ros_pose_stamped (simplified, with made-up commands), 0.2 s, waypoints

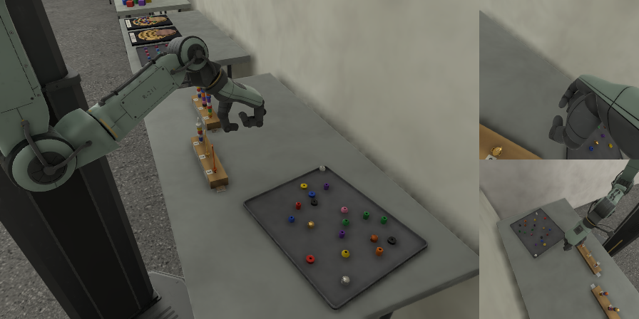R 102 434 132, 1 1 -100, 40 92 1, 10, tips 22 35 128, 23 77 131, 8 52 89, -13 48 79. Base. Camera 635 -65 594, -59 53 -61, 69 73 -3
pose: {position: {x: 0.1018, y: 0.4342, z: 0.1324}, orientation: {x: 0.205, y: 0.979, z: 0.006, w: 0.001}}
gripper: {position: 0.0104}
thumb: {thumb_x: 0.0223, thumb_y: 0.0352, thumb_z: 0.1285}
index: {index_x: 0.0235, index_y: 0.0772, index_z: 0.1308}
middle: {middle_x: 0.0081, middle_y: 0.0522, middle_z: 0.0892}
ring: {ring_x: -0.0133, ring_y: 0.0480, ring_z: 0.0794}
base: {forward: 0.0000, left: 0.0000, turn_left: 0.000}

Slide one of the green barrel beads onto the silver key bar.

pose: {position: {x: 0.1541, y: 0.4442, z: 0.1269}, orientation: {x: 0.186, y: 0.982, z: 0.006, w: 0.001}}
gripper: {position: 0.0103}
thumb: {thumb_x: 0.0223, thumb_y: 0.0351, thumb_z: 0.1284}
index: {index_x: 0.0234, index_y: 0.0771, index_z: 0.1307}
middle: {middle_x: 0.0079, middle_y: 0.0523, middle_z: 0.0890}
ring: {ring_x: -0.0133, ring_y: 0.0479, ring_z: 0.0794}
